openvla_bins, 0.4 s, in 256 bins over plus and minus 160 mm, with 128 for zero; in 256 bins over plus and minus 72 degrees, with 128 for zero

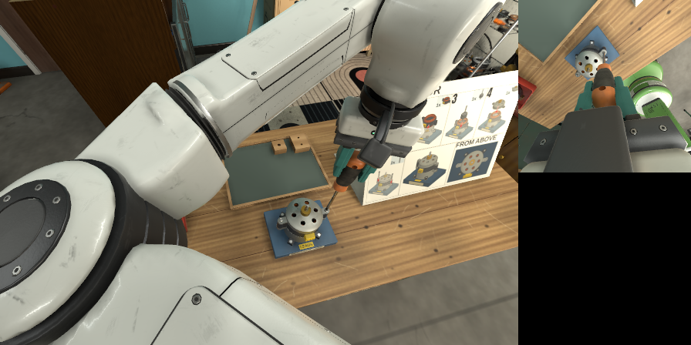R 156 -6 384, -1 58 81, 96 23 -15, 31. Base. Head -12 56. Camera 577, 0 -56 -83

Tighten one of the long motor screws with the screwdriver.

126 127 129 128 177 200 0 128 128 128 128 128
